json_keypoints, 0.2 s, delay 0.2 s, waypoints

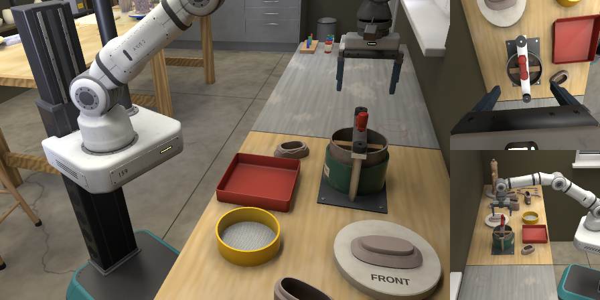R 654 360 268, 1 0 -100, -92 -39 0, 106. Base. Camera 960 -452 594, -60 62 -51, 75 66 -6
{"arm": {"points": [653.6, 360.3, 388.0, 712.1, 384.4, 268.3, 596.3, 335.3, 267.8]}, "base": [0.0, 0.0, 0.000]}

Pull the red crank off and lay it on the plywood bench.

{"arm": {"points": [653.6, 359.3, 338.0, 685.2, 373.4, 218.3, 623.1, 346.4, 217.8]}}
